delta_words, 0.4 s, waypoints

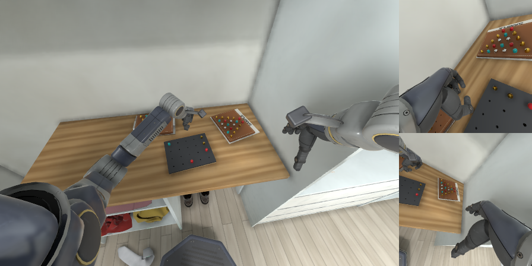R 246 323 236, 0 100 0, 18 0 98, 96, tips 15 -12 123, 21 106 124, 4 106 125, -13 107 122, -28 104 102. L -52 532 519, 0 100 0, -26 0 -97, 11, tips 18 -28 107, 18 -66 108, 6 -43 74, -10 -40 66, -21 -39 60. Base. Camera 620, 0 75 66, 100 0 0

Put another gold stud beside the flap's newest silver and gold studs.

R right 0 L right 61 down 33 near 50 cw 9 open 1t500500501i500500501m500500499r500500499l500500500 B500500500
